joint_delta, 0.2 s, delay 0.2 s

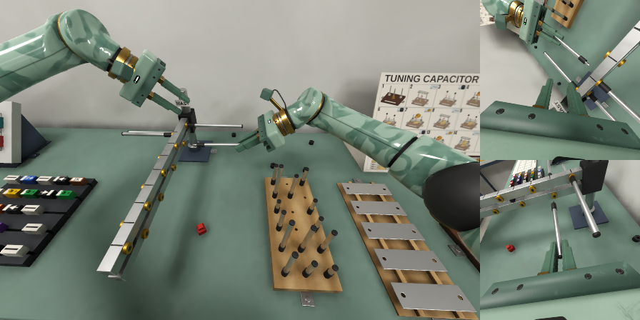R joints 100 2 -85 52 -68 74 -89, 591 140 116, -22 79 -57, 96 26 -1, 9. L joints 117 70 -86 97 -83 78 37, 583 300 222, 37 -59 -71, -41 59 -70, 28. Torso joints 191. Base. Head 17 43. Camera 215 24 428, 70 22 -68, 29 -96 0

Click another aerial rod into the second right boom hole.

R492473504469502496492491 L507493501509486504535500 B500500500
